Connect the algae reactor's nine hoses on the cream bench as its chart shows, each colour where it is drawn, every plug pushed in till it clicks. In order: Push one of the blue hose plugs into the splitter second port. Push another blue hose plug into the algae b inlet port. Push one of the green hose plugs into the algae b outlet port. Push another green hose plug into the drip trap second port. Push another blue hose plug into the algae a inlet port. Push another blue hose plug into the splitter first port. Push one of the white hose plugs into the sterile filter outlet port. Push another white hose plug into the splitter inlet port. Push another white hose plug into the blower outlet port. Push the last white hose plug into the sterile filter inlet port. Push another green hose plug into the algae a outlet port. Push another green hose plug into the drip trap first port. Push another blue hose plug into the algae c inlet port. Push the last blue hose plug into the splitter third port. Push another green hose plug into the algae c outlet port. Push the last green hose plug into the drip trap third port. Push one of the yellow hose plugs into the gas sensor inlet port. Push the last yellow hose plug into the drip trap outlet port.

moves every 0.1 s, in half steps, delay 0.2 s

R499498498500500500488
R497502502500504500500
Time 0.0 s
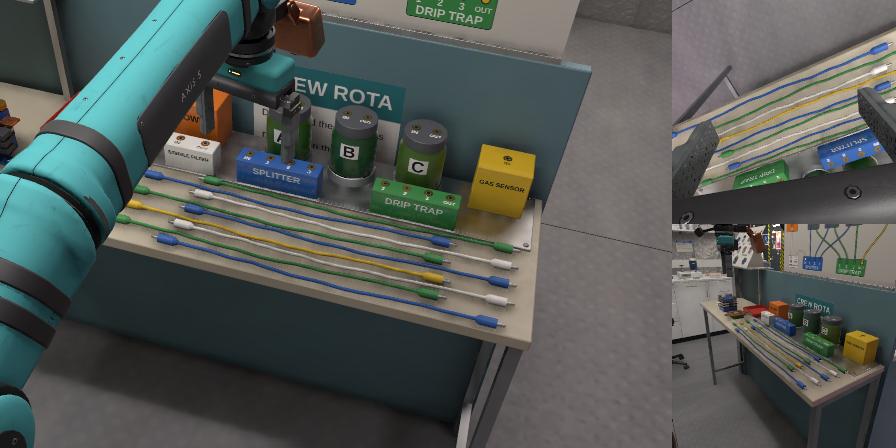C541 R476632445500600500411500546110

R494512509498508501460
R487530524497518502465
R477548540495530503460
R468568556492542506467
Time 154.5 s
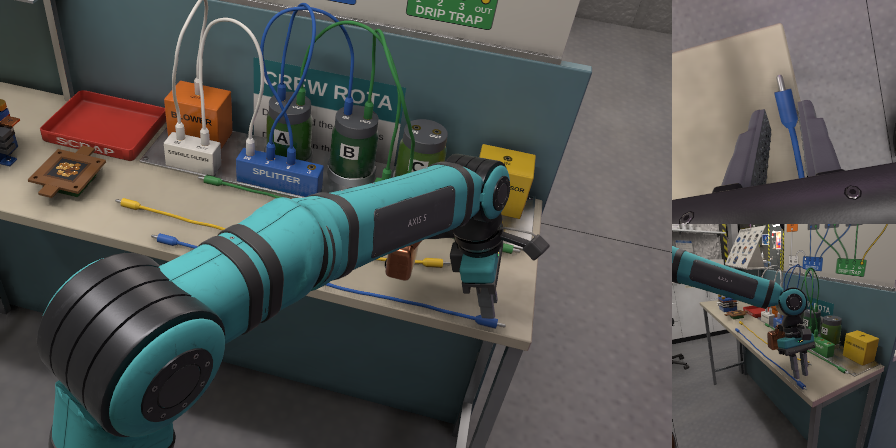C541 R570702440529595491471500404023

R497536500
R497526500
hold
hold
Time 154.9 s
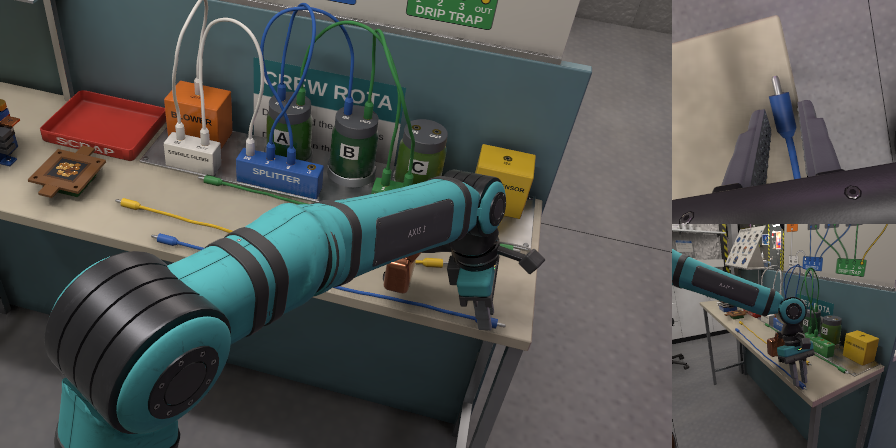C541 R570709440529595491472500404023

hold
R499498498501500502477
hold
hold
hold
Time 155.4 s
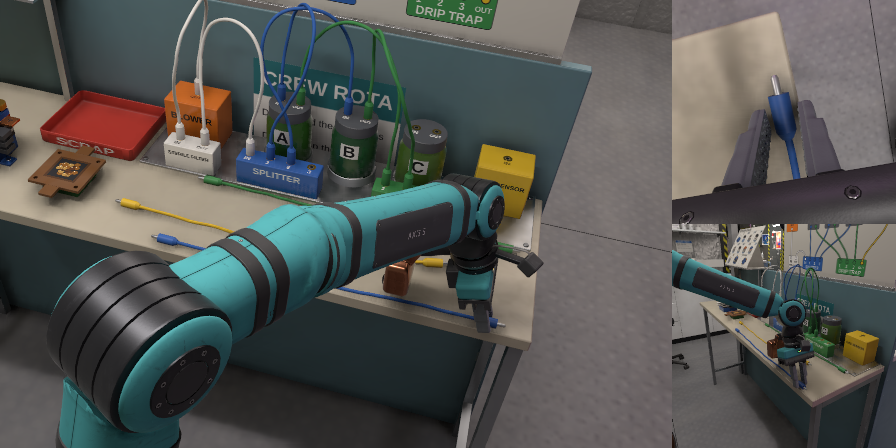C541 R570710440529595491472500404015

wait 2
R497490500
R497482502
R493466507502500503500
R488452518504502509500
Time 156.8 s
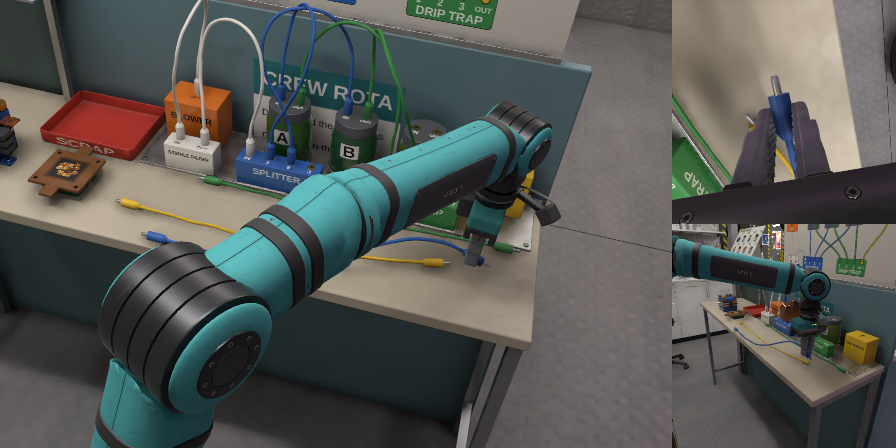C541 R562689459491600504465500407014

R489422596527514559500
R488422598527516557500
R482428607529516555500
R477440614529518553500
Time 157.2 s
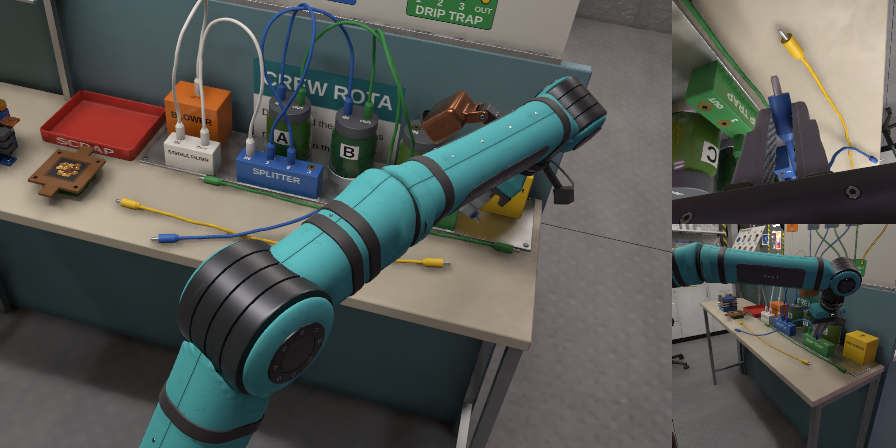C541 R561677475457588520457500409014

R471456623531520552500
R467468628532522549500
R464474630532522546500
R463480628531522544500
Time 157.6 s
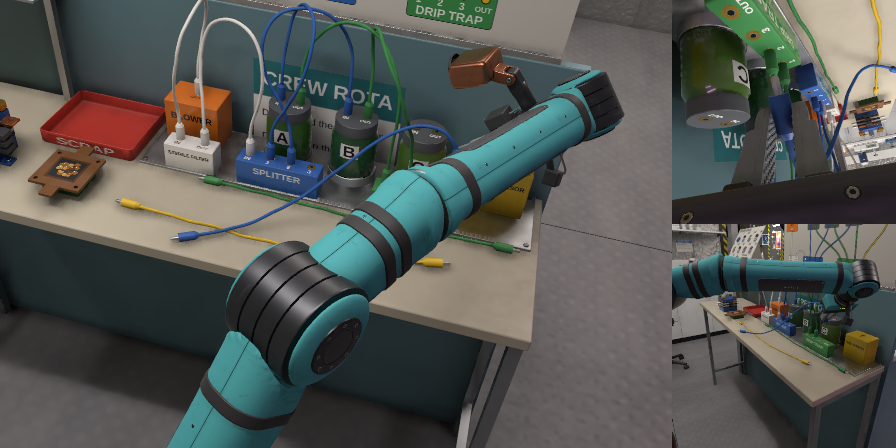C541 R557667496436566539448500415014

R462486617529520538500
R462494602525516532500
R464500578519512521500
R467506557512508514500
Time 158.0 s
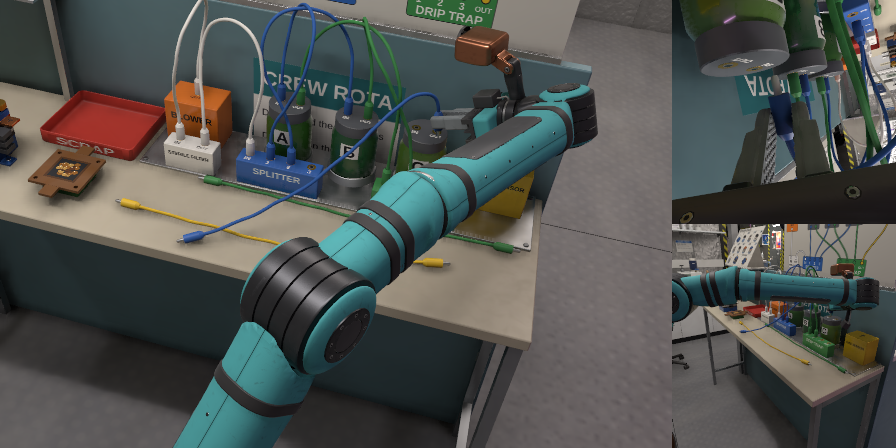C541 R550664519428538558437500422014

R475510534
R484508519502502503500
R490504507
hold
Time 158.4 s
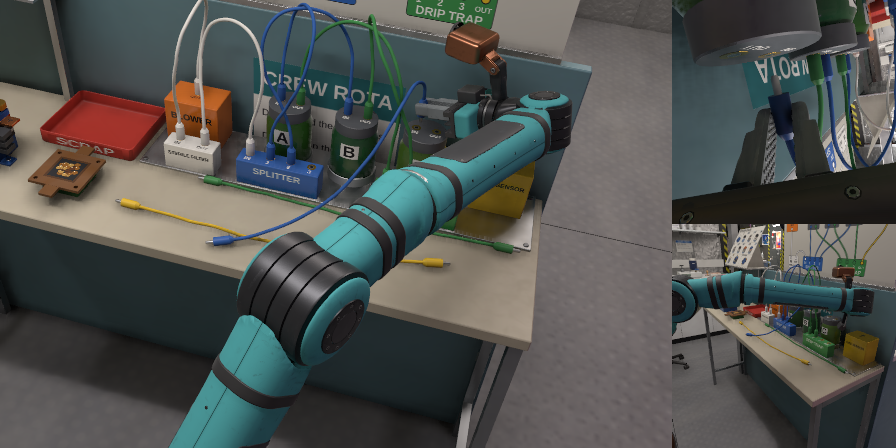C541 R546665527428531562435500424014

R496498501
hold
hold
hold
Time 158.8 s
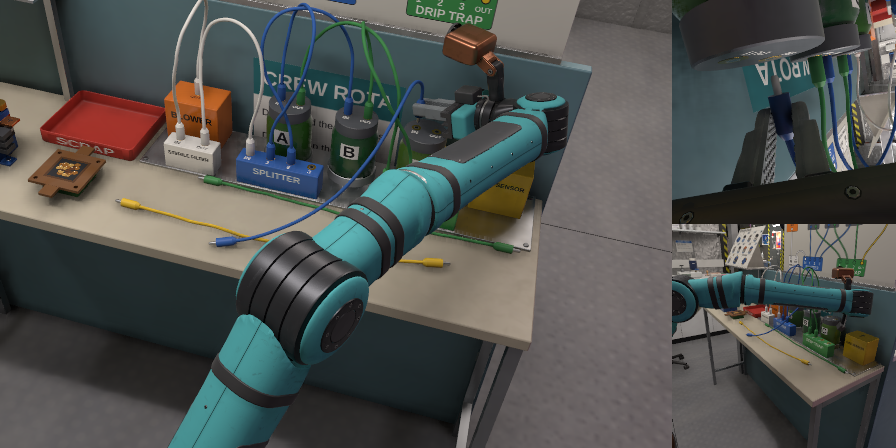C541 R545666528428530562435500424014

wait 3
R497500500
R497506500
R497512500
R497516500500502500500
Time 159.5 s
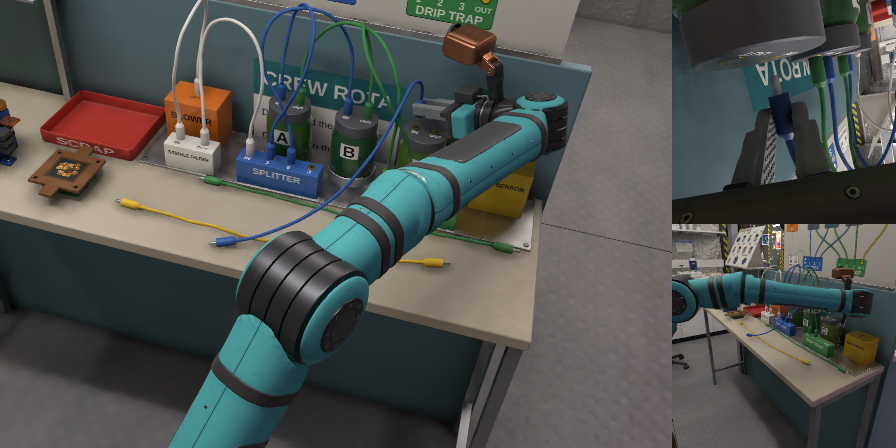C541 R545666528428531562435500424014

R497518500
R496518498
R496520498
R497524500
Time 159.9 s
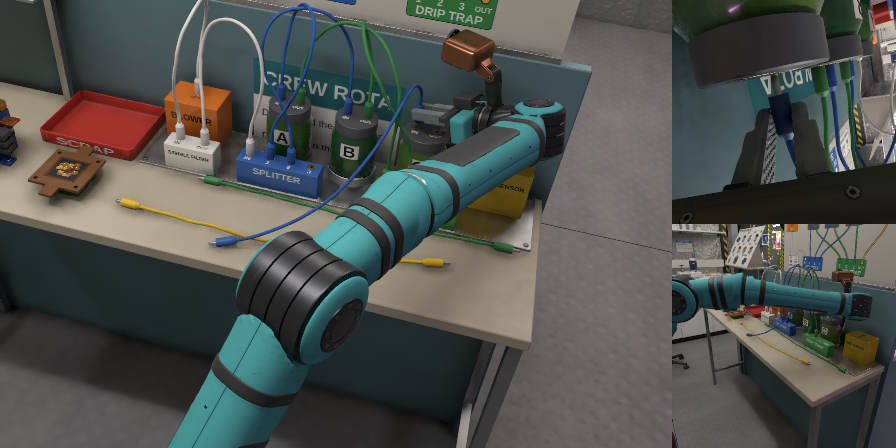C541 R545669528428530563434500425014

R497522500
R497520500
hold
hold
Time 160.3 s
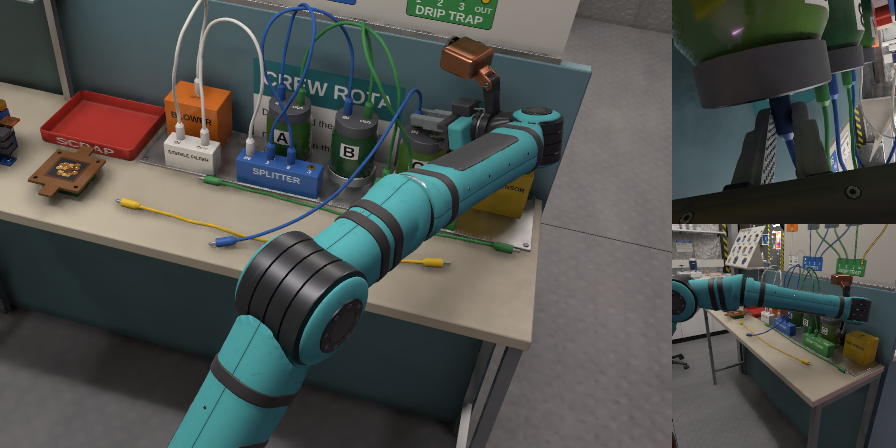C541 R545672528428529563434501425014

R497504500
R497498500
R497496500
hold
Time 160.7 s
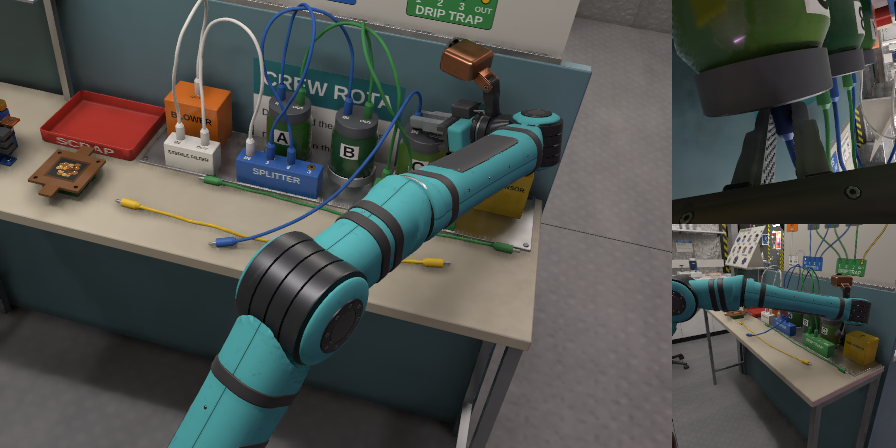C541 R545672528428529563434500425014

hold
R497496500500500500515
R497496500500500500506
hold
hold
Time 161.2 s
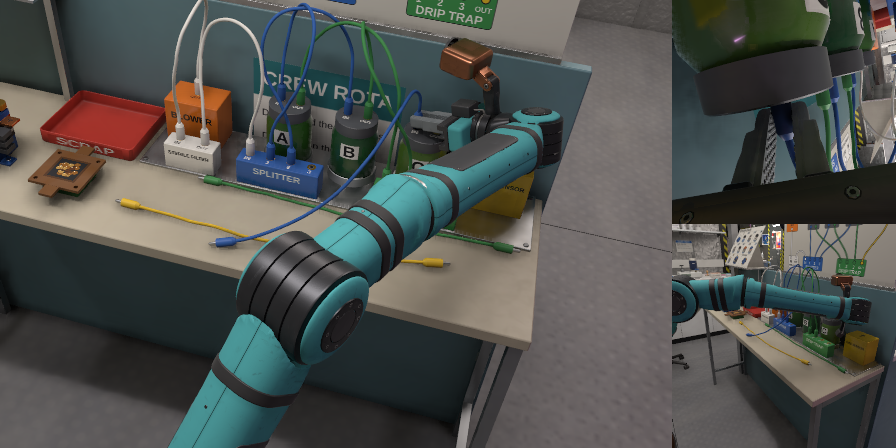C541 R545672528428530563434500425015

hold
hold
R499494496
R506492491
R518484480
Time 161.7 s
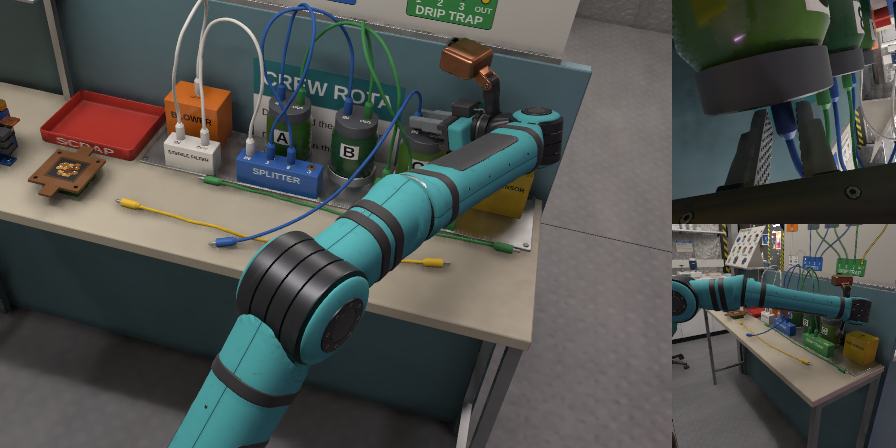C541 R545672528428530563434500425020

R535478466
R547472448499498498500
R550468431498496497500
R535470414495492493503
